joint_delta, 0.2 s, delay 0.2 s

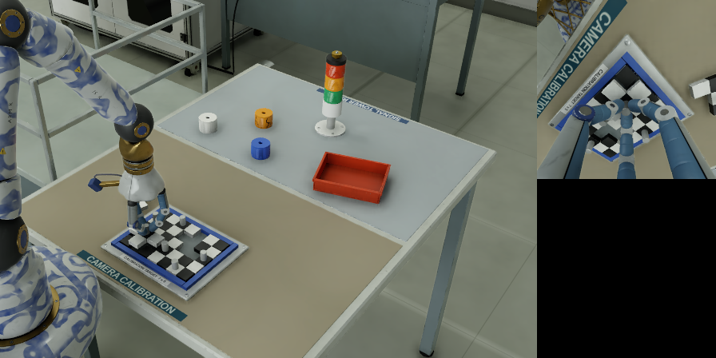R joints -45 22 -38 131 23 34 -34, 387 64 52, -1 -2 -100, 91 42 -2, 7, tips 0 -12 146, 10 6 146, -10 6 146. Torso joints 497. Base. Camera -196 -884 985, 57 57 -60, 72 -70 2

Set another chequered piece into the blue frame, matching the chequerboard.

R509501511512513476488510t500521487i473485479m528484478 B500500500
